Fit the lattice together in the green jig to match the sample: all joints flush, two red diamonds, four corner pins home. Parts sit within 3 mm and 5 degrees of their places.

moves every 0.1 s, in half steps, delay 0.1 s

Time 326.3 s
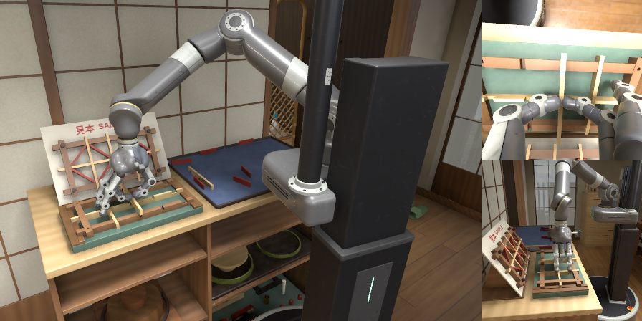C524 R421639485497600498418496443000t500487659i530599674m500510661r470597675e500516518

Ri500513491r500513491
Ri500513491r500513491
Ri500512490r500512491
Ri500509493r500509493
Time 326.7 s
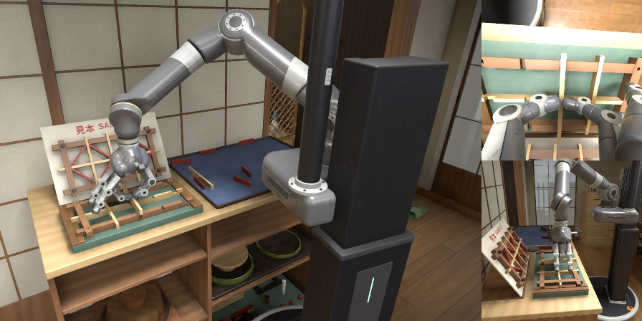C524 R421639485497600498418496443000t500487659i530618663m500510661r470616664e500516518

Ri500504496r500507494
hold
hold
R500502500501500498500
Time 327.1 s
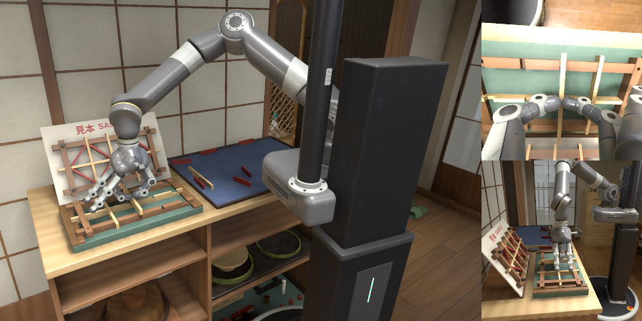C524 R421639485497600498418496443000t500487659i530623658m500510661r470626656e500516518

R498504500
R498508500501498498500
R500510502
R500510500
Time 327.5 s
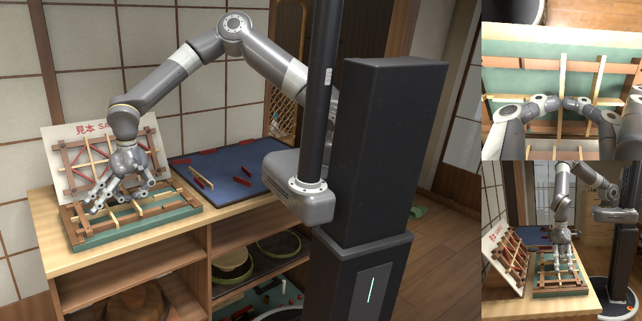C524 R420640486499600499418498442000t500487659i530623658m500510661r470626655e499517517

R500508500
R502508500
R502508500
R500508500
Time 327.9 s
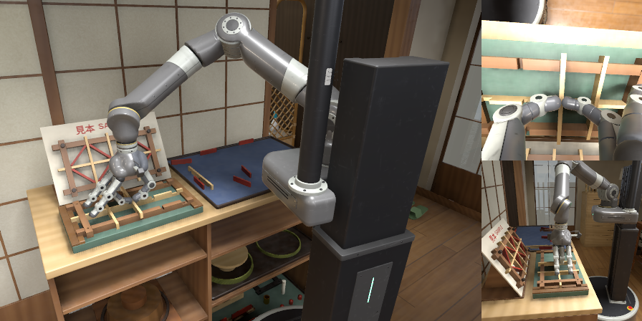C524 R420642485499600499418498442000t500487659i530623658m500510661r470626655e498518517

R500510500
R500510502
R500510500
R500506500
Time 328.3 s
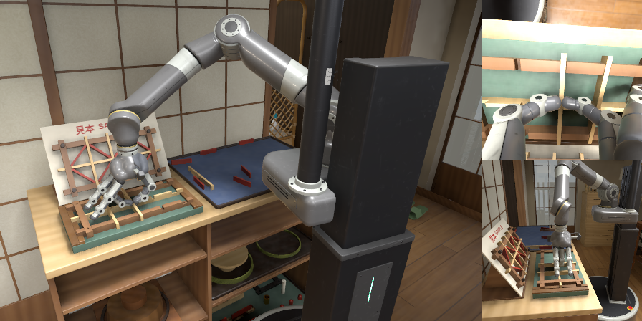C524 R420644486499600499418498442000t500487659i530623658m500510661r470626655e498520517

R500502500
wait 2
Rt500508495i500502498m500487492
Rt500500501i500501500m500499500
Rt500498500m500501500
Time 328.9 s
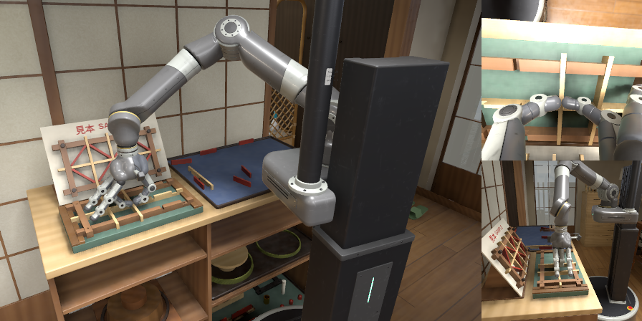C524 R420645486499600499418498442000t500487659i530623658m500510661r470626655e497520517

Rt500497500m500503500
Rt500495500i500498502m500505500
Rt500495500i500498502m500506500
Rt500497499i500501499r500499501
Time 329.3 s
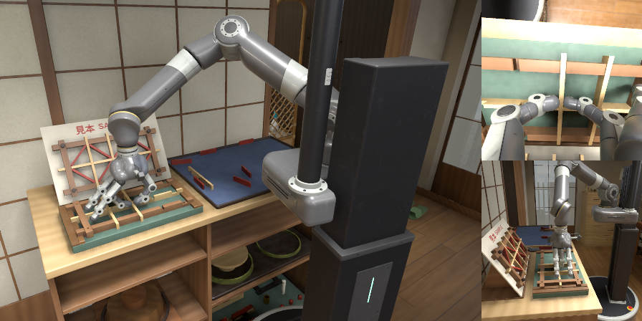C524 R420645486499600499418498442007t500483659i530623659m500514661r470626655e497520517

Rm500502499
hold
Rr500499501
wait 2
Ri500501500
hold
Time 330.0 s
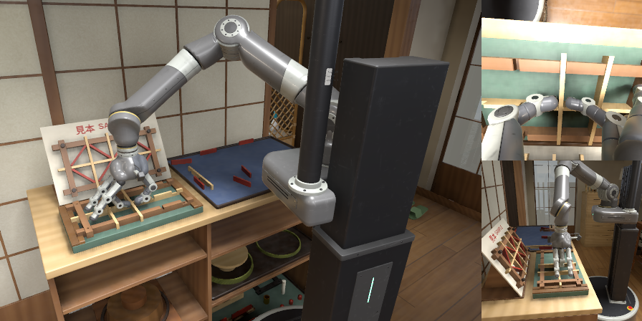C524 R420645486499600499418498442012t500481658i530625657m500516660r470625657e497520517

hold
R500484500
R504468501500502500500
R519462504500510500500e522472507
R539470507500522500500e533464511
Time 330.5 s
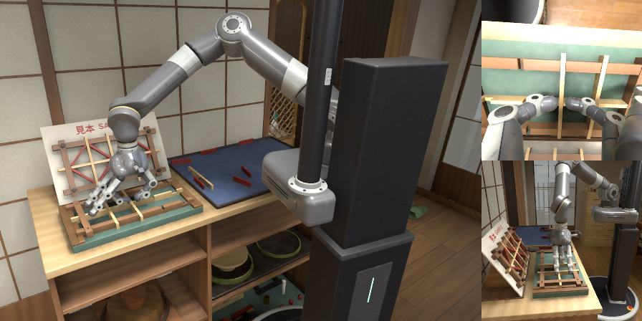C524 R421641486498600499418498443012t500481658i530625657m500516660r470625657e499518517

R565482515500538500500e546452510
R593494519500552500500e555444507
R615498524500568500500e566434503
R626500529500578500500e573432495
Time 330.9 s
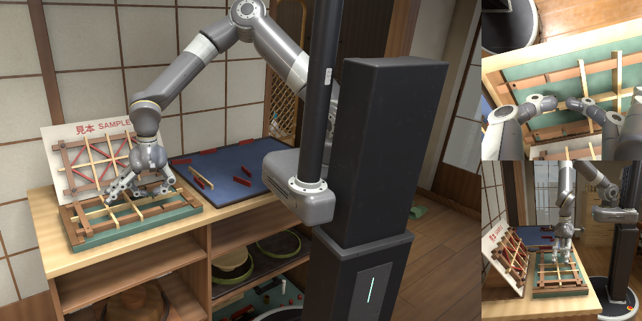C524 R438637489497600500403497474012t500481658i530625657m500516660r470625657e508507518

R623500534500582498500
R616500538498582499500
R600500542498582499500
R588500549500582498500
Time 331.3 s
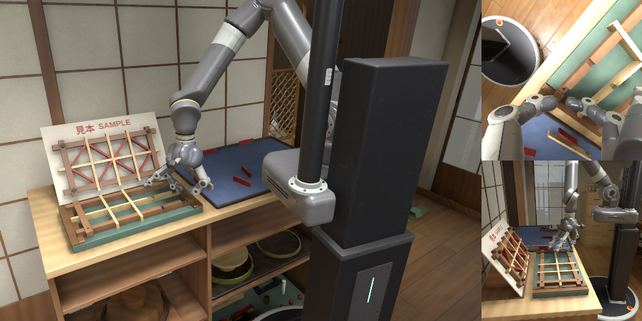C524 R464637497497600501407497536012t500481658i530625657m500516660r470625657e524493515

R570500553500582498500
R555500559500582498500
R538500565500582498500
R521500571502582500500e512496505
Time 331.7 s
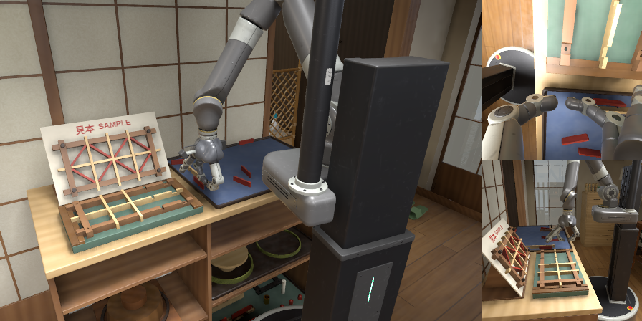C524 R479637509498600502447498585012t500481658i530625657m500516660r470625657e533486511

R504500577502582500500
R491500582500582500500
R474500589500580500500
R463500593502580500500
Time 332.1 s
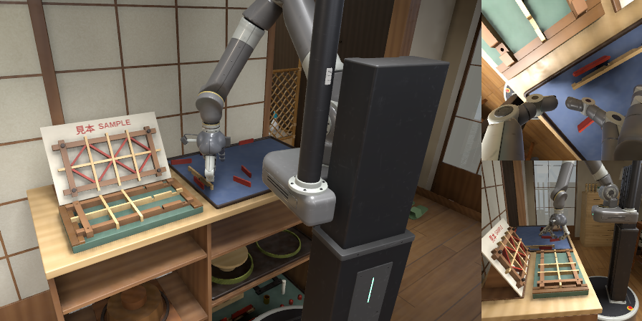C524 R479637527500600502508498600012t500481658i530625657m500516660r470625657e535486514

R453500596502580500500
R446500593502578500500
R448510584502568500500e462542530
R455520570502554500500e464546529
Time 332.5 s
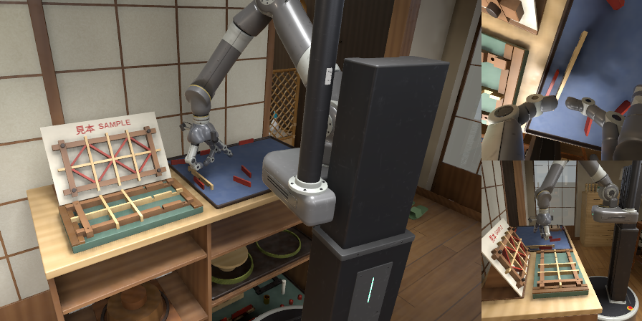C524 R469637547502600502564497576012t500481658i530625657m500516660r470625657e528493519

R469526551502538500500e468538522
R480524529502522501500
R491514513502510501500
hold
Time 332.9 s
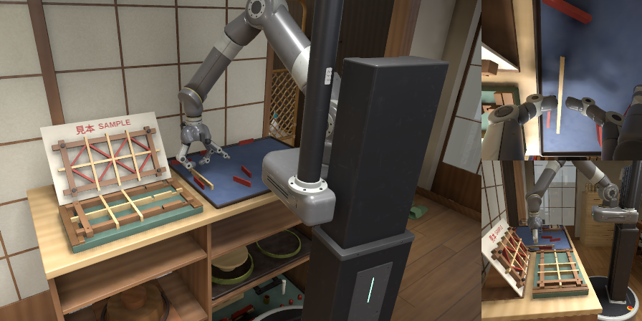C524 R463643557503600501582496557012t500481658i530625657m500516660r470625657e521502525

R500500500
hold
hold
hold
R500512500
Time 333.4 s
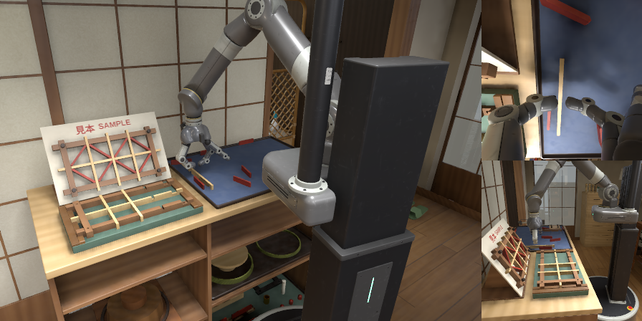C524 R462643557503600502582496557012t500481658i530625657m500516660r470625657e521502525

R500524500
R500530500
R502528500
R502520500
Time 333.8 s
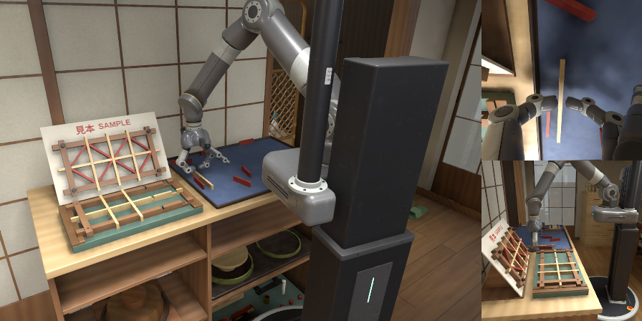C524 R462648557503600502582496557012t500481658i530625657m500516660r470625657e519505526

R500512500
hold
R500500500
hold
hold
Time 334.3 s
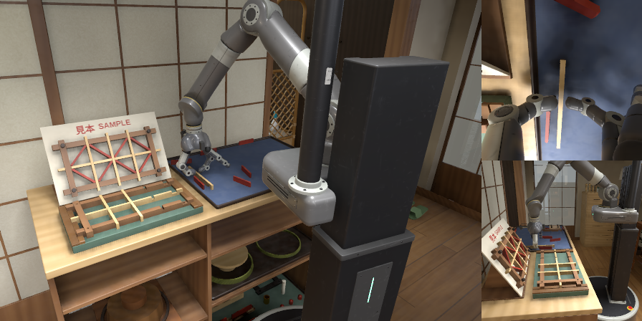C524 R462650557503600502582496557012t500481658i530625657m500516660r470625657e518506527

Rt500504500m500496500
Rt500505500m500495500
Rm500495500
Rt500504500m500495500
Rt500504500m500495500
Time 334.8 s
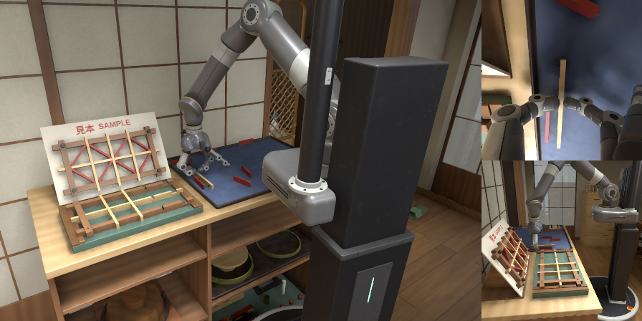C524 R462650557503600502582496557004t500485658i530625657m500512660r470625657e518506527

Rt500501498i500499501m500496497r500499501
Rt500501498i500497503m500496497r500498502
Rt500503498i500496503m500494497r500497503
Rr500497503
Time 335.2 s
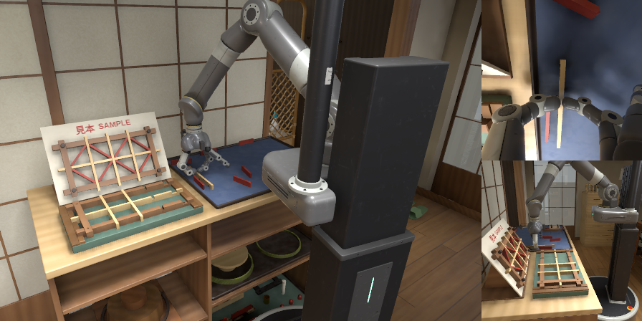C524 R462650557503600502582496557001t500486658i530624658m500510659r470624658e518506527

Rt500504498i500497502r500497503
Rt500505498i500495504m500494497r500497502
R500500500
R500486500t500506497i500494504m500492496r500497502
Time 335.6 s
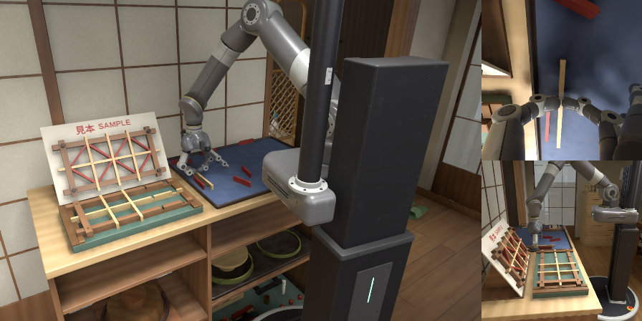C524 R462650557503600502582496557001t500486658i530619662m500510660r470620661e518506527

R500468498i500495503r500494505
R500442490i500496503m500490495r500493505
R499424478
R494432450t500507496i500497502m500489494
